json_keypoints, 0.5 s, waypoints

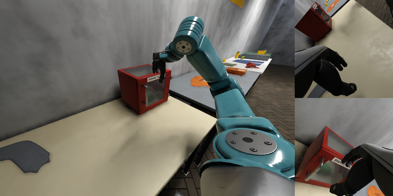R 447 -443 1116, 25 -16 -96, 81 -50 29, 62, tips 15 8 124, 21 85 125, 4 85 125. L 488 205 934, 0 3 -100, -13 99 3, 48, tips 16 -15 124, 21 -78 125, 4 -78 125. Base. Head -48 32. Camera 178 -67 1270, 57 -63 -52, -74 -67 0
{"right": {"points": [417.8, -423.9, 1230.5, 414.1, -422.2, 1103.8, 480.9, -463.2, 1127.8], "thumb": [14.8, 8.3, 124.5], "index": [21.1, 85.3, 125.5], "middle": [4.1, 85.4, 125.3]}, "left": {"points": [488.1, 201.3, 1054.3, 483.2, 238.9, 935.5, 492.4, 171.3, 933.3], "thumb": [15.7, -15.0, 124.1], "index": [21.2, -78.4, 125.3], "middle": [3.6, -78.2, 125.4]}, "base": [0.0, 0.0, 0.000], "head": [-0.839, 0.550]}

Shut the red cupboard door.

{"done": true}
